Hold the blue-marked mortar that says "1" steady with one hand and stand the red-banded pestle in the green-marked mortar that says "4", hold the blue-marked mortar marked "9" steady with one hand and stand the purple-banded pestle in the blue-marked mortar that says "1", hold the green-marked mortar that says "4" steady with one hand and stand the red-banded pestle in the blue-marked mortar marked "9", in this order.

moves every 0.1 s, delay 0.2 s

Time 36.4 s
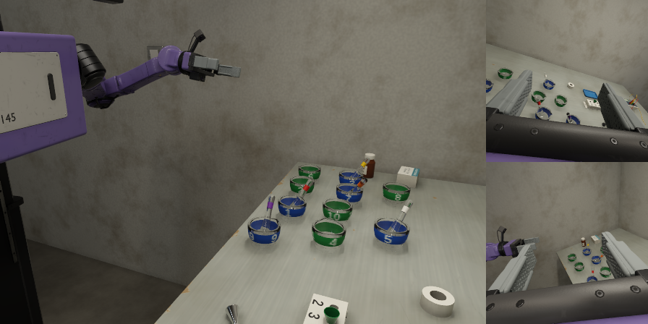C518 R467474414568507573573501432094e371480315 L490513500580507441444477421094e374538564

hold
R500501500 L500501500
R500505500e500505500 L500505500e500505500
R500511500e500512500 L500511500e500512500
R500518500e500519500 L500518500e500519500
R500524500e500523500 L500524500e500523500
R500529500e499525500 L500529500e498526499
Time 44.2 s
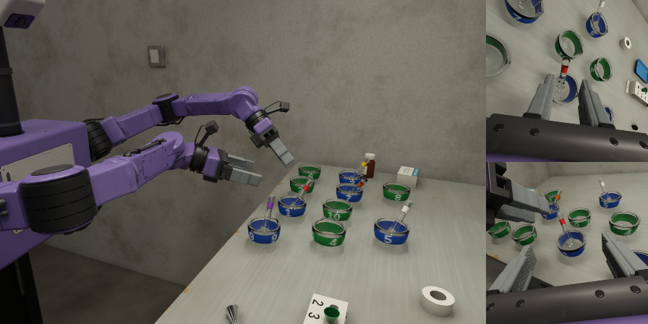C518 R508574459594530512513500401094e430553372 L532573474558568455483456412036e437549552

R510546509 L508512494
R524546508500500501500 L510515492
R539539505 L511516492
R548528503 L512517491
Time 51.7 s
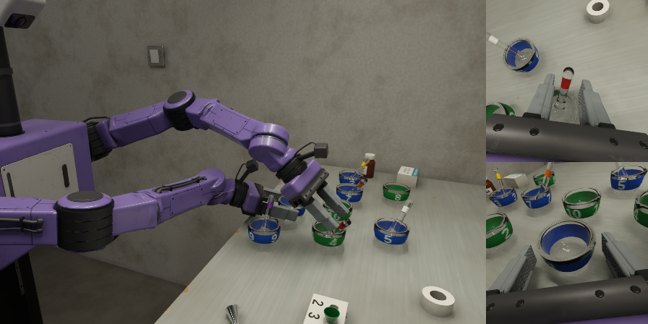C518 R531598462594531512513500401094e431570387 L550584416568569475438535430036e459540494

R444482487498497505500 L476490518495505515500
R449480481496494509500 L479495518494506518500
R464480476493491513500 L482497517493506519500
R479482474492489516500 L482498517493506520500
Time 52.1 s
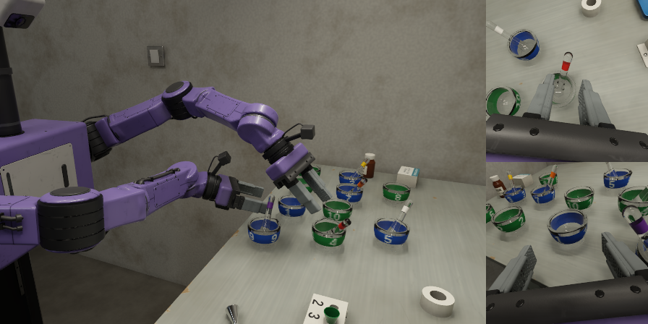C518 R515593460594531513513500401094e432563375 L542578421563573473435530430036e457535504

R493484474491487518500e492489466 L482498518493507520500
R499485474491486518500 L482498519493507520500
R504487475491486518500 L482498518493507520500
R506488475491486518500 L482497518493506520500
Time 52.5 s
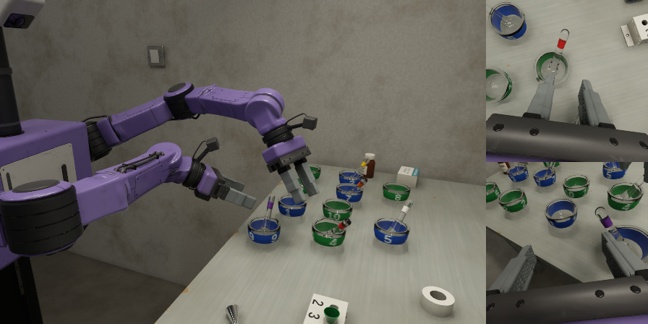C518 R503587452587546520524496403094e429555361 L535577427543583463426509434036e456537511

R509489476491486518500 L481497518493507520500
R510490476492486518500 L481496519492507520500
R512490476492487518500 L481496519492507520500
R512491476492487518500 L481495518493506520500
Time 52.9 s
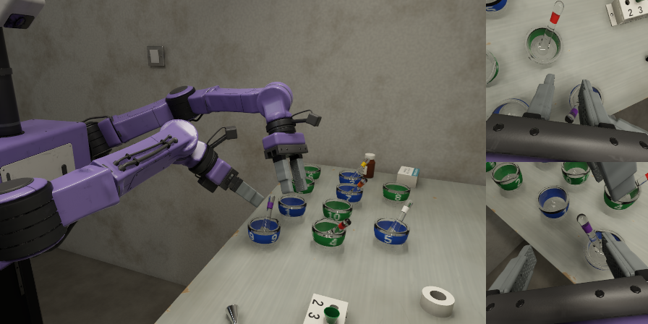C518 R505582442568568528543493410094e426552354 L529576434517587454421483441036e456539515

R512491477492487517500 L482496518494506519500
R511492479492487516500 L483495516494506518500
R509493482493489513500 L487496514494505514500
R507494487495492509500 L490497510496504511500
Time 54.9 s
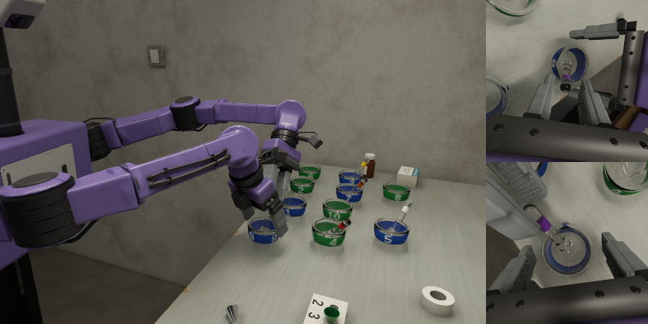C518 R513596429531591529567501426094e429554363 L517584440477579444428447455036e459547516

L497510493
R500500500 L498508494
hold
hold
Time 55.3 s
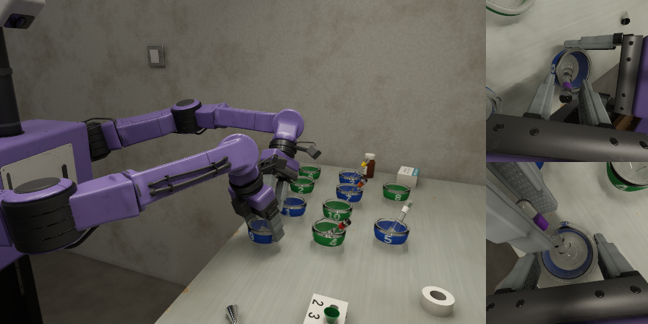C518 R513599430531591529567501426074e429556363 L516589437477579444428447455036e459549516

R500500500500500500495
L499500500500500500464
hold
hold
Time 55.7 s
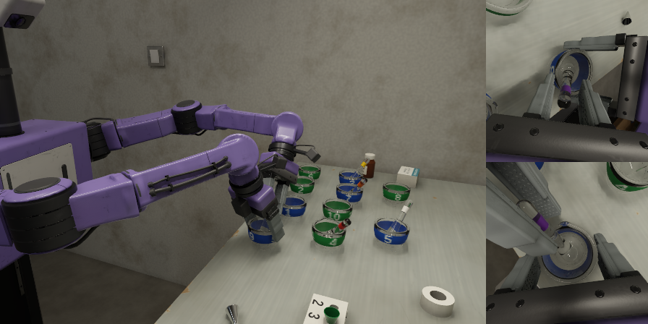C518 R513599430531591529567501426074e429556363 L515590436477579444428447455036e459550516

hold
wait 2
L501493501
L501486502
L501476503
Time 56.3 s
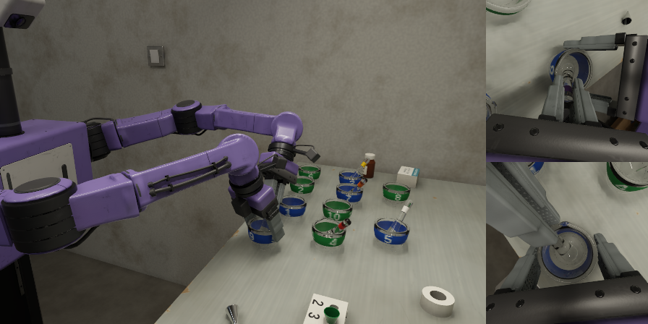C518 R513599430531591529567501426074e429556363 L515590436477579444428447455014e459550516

L502470505500500499500
L504468511501498496500
L506470519503496492500
L507479528505493487500
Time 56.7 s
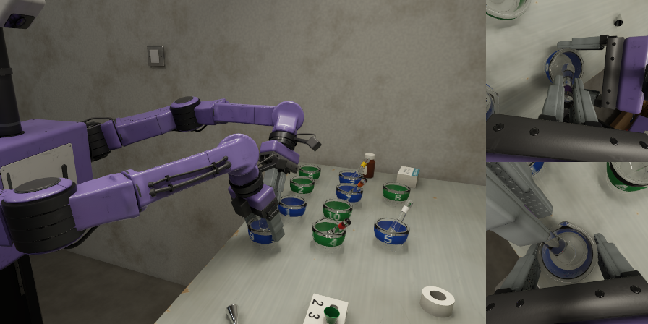C518 R513599430531591529567501426074e429556363 L515583437477579444428447455014e459547515

L508488532506492484500
L509494535506491482500
L510497535506491482500
L510498536506490481500
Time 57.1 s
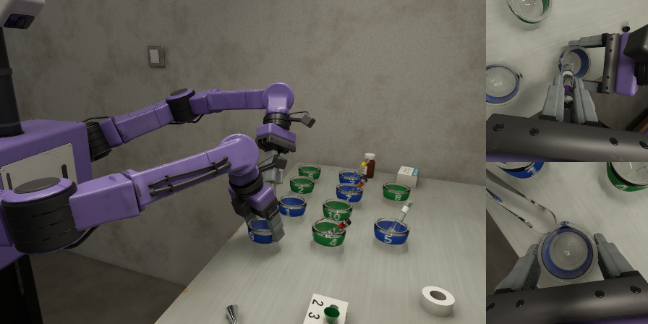C518 R513599430531591529567501426074e429556363 L519575447495585447424462447014e455542523

L509500536506490481500
L509501535506491482500
L508503533506492483500
L507503526505493486500
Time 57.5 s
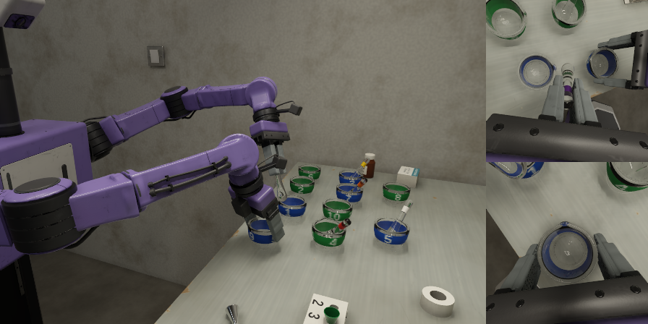C518 R513599430531591529567501426074e429556363 L522574458518586452425481437014e448541536

L505503519504495490500
L503502511502497495500
hold
hold
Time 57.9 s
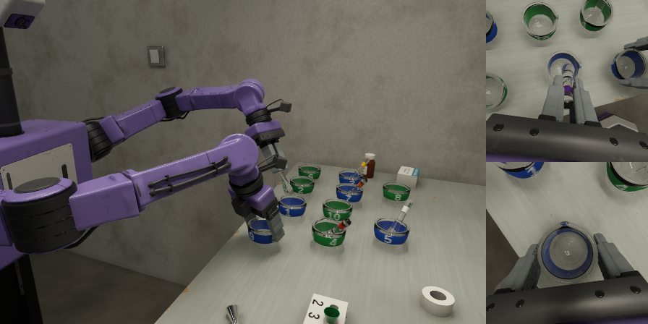C518 R513599430531591529567501426074e429556363 L525576468539583460429499430014e442543544

hold
L500507499
L501515498
L502523498
L502526498
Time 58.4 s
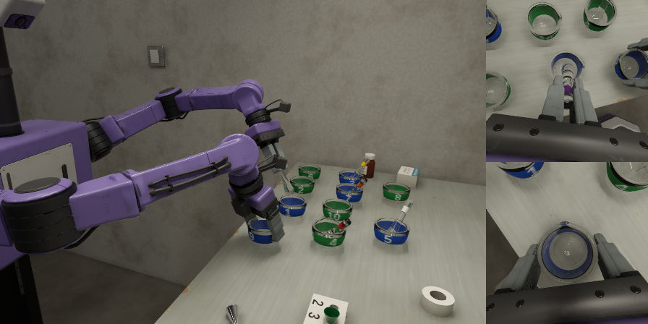C518 R513599430531591529567501426074e429556363 L525576469539583461429500429014e441543545

L502523498
L501519498
L501514498
L501510499
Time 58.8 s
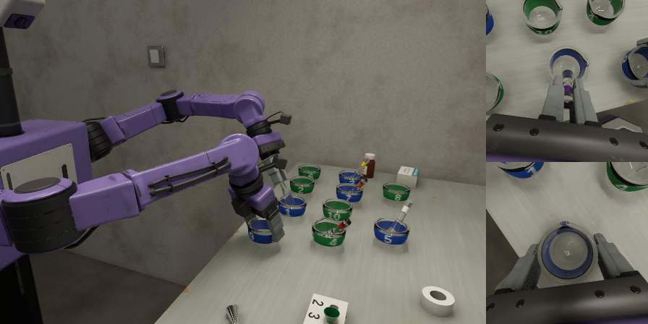C518 R513599430531591529567501426074e429556363 L526585468539583461429500429014e442546546

L501506499
hold
L500501500
L500500500500500500522
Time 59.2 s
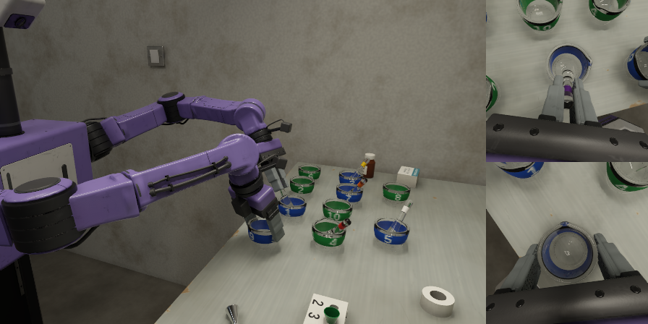C518 R513599430531591529567501426074e429556363 L527589468539583461429500429014e443547545

hold
hold
hold
R500500500500500500520
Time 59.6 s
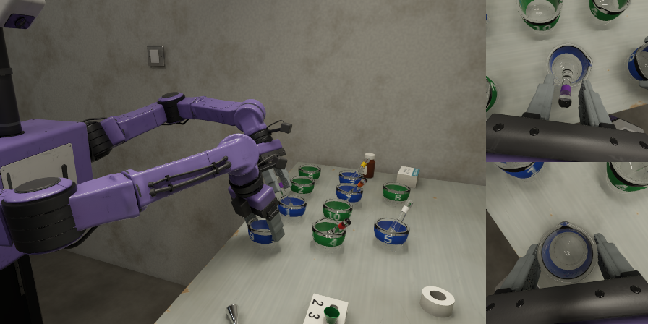C518 R513599430531591529567501426074e429556363 L527589468539583460429500429037e443547545

hold
hold
hold
hold
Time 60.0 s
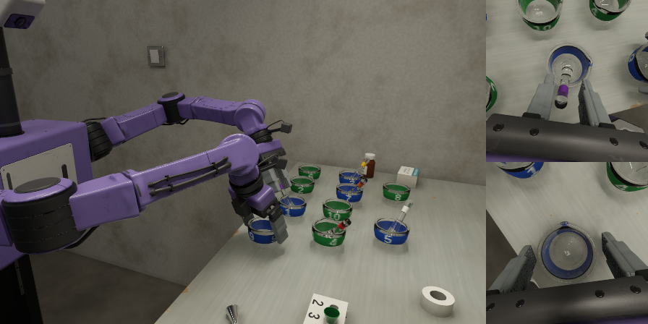C518 R513599430531591529567501426094e429556363 L527589468539583460429500429036e443547545

hold
R499491499 L498496502
R499482498 L496492504
R499469497501501499500 L493487506
R500463496502502499500 L491484507
R504466494506506498500 L490480508
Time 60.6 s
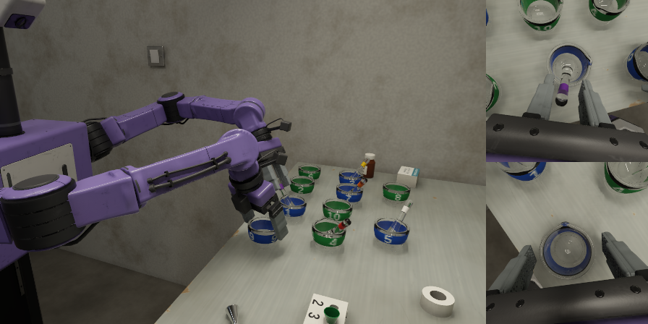C518 R513595429531591529567501426094e429555363 L526587468540583460429500429036e442547546

R509475491510510497460 L490477507
R513485489514514496460 L496474501500502499500
R515490488516516496460 L503473491499505499500
R516491488517516496474 L512475479499508499500
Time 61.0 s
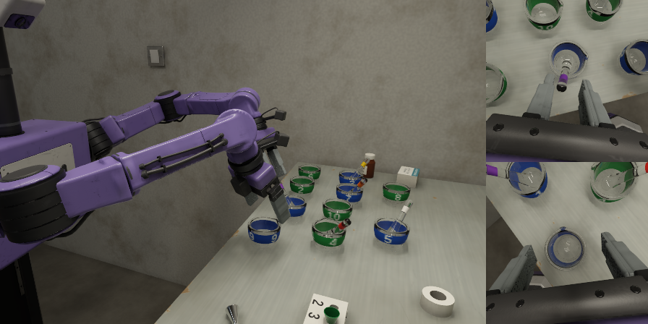C518 R515584427536587533561505421077e428551361 L523580471540583460429500429036e439546548

R517492488517516495500 L518480471498509499540
R517491488516516495500 L522487466498510499540
R517491488516516495500 L523492464498511498540
R517490487517517495500 L523496464498511498522
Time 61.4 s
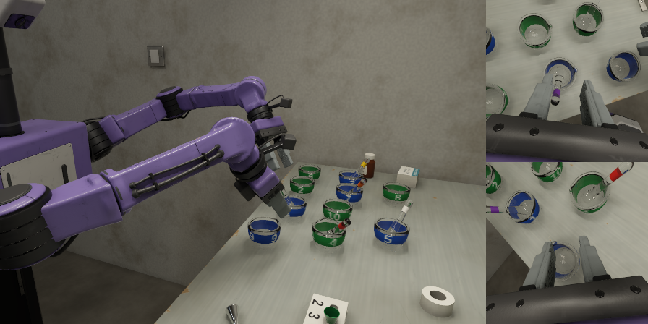C518 R520581423548577541545518413036e427555354 L527572464537582456423500436056e443542543

R516491486517517495500 L523498464497511498500
R516491486517517495500 L524499463497511498500
R516490486517516495500 L524500463497511498500
R517490486517516495500 L523504464498511498500
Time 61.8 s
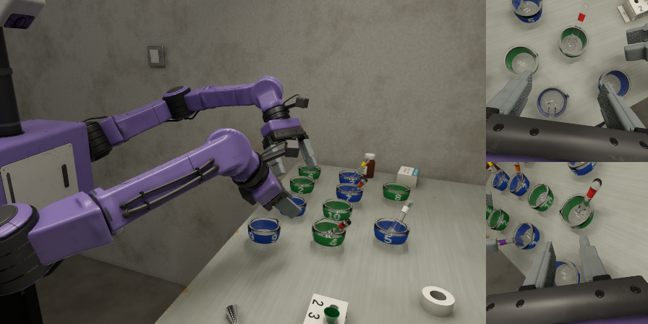C518 R526578418562565544528534410036e425560348 L534570451531580449415499447094e451541531

R516490486517516495500 L522508467498510498500
R516491486516516495500e498515495 L519512471498509498500
R515491487515515495500e498514496 L516513477498507498500
R512493490512512496500e498513498 L512512483498505498500
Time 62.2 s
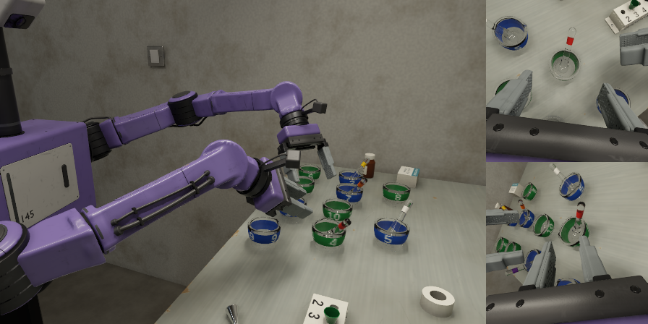C518 R532574413574552542513550415036e423564344 L542572438525578443409499459094e457543516

R509494492509509497500 L508509488499503499500
R505496495505506499500
R502499498503503499500 L502503497
hold
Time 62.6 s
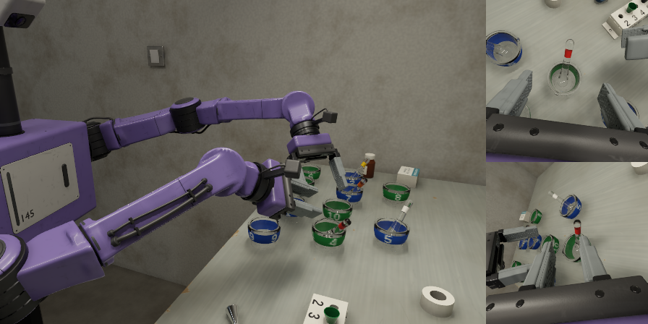C518 R536572409582543538505562421036e422569343 L546576432523577440406500465094e460546506

hold
hold
R502503501 L501505498
R505507503 L502513494
R511513505500500501500 L505524489
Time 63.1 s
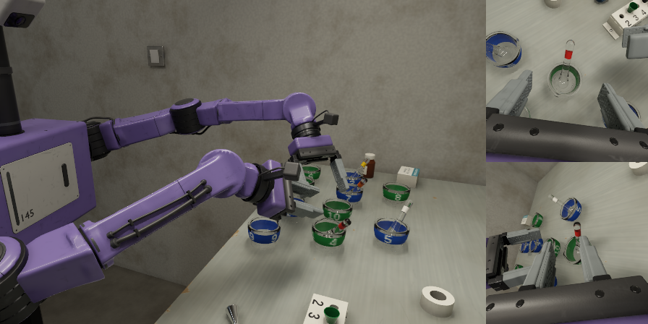C518 R536572409583541537504563422036e422569343 L546576432523577440406500465094e461547504

R515518507501499501500 L507532485
R519522508 L507535485
R520524510502499501500 L506534486
R521523510 L504529490
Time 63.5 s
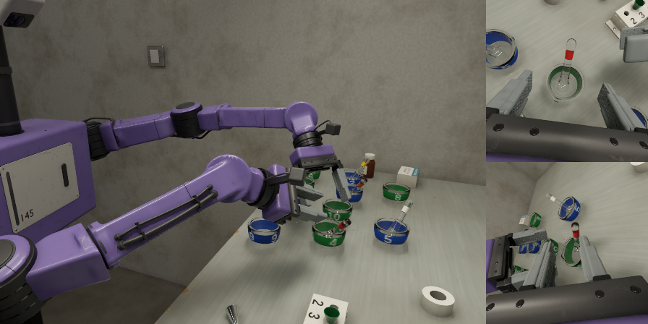C518 R539575410583542538503563422036e424570347 L547583429523577440406500465094e462550501

R520520510 L502525494
R518517509501500500500 L501519497
R516513509 L501514498
R514509507 L500509498
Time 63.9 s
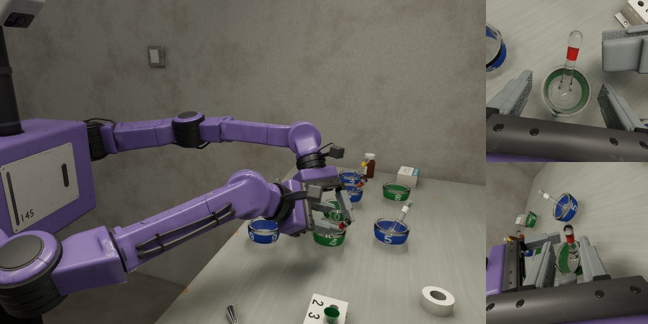C518 R546584413582542539504564424036e427573355 L549594425523577440406500465094e463555497

R512506506 L500504499499500500476
R510504505
R508503505
R505503503
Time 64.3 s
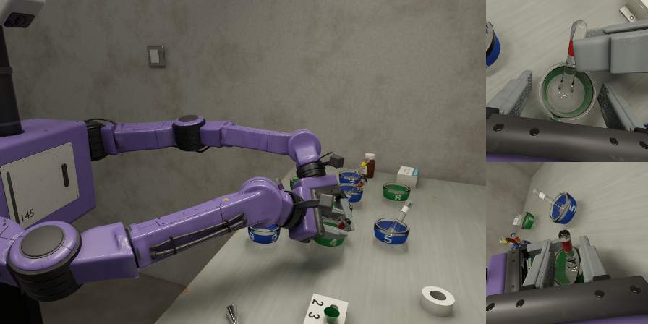C518 R551587416582542540504565424036e429574363 L549598424523577440406500465094e463557497

hold
R501500500 L500499500501500500495
hold
R500499500500500500464
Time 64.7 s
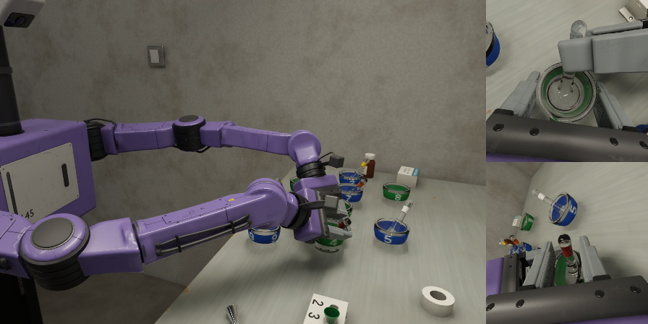C518 R554589417582542540504565424036e430573367 L549598424523576440406500465074e463558497

hold
hold
hold
hold
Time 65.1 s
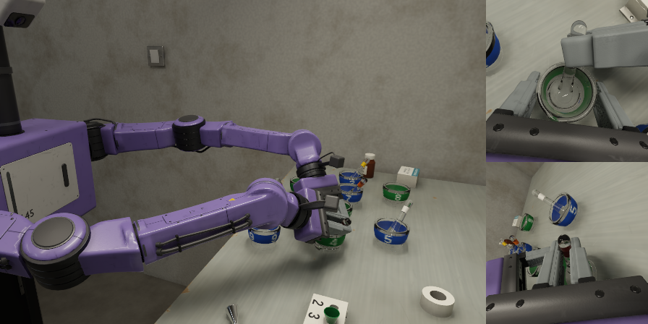C518 R554589417582542540504565424014e430573367 L549598424523577440406500465074e463557497

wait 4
L499498500
hold
hold
hold
R500494499
R501487499
R501476498
R500469496
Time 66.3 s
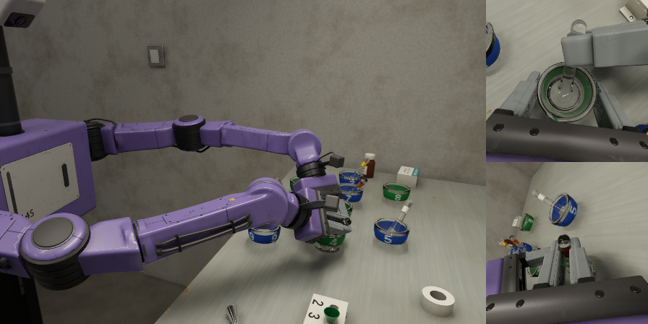C518 R554588417582542540504565424014e430573367 L549598424523577440406500465074e463557497

R495462492498499501500
R488460488495498503500
R476462487490495505500
R464469489485494508500
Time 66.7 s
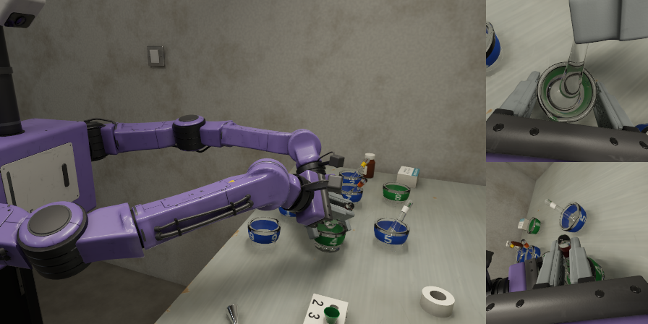C518 R554577415581543540504564423014e431568367 L549598424523577440406500465074e463557497

R453482498483493509500
R448494508482492510500
R449508519483493509500
R454517525486494508500
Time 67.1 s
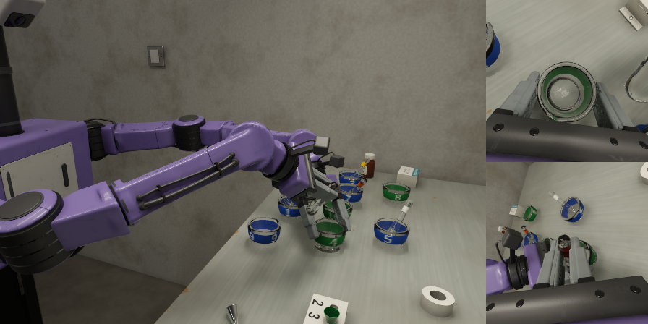C518 R541567413574556537504551414014e428559358 L549598424523577440406500465074e463557497

R464519525490496506500
R475516519493497504500
R486509511496498503500
hold
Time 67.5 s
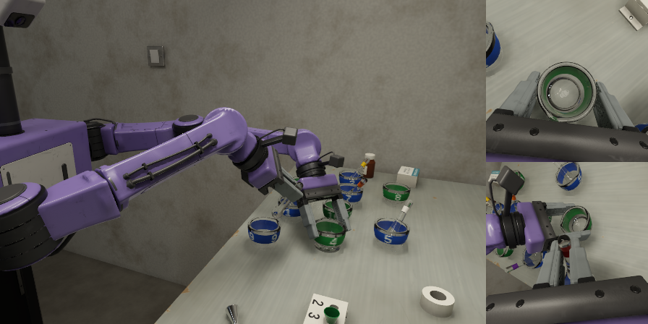C518 R528572420567567532506538408014e426554353 L549598424523577440406500465074e463557497

hold
hold
R500500500
R499501500
R498507500
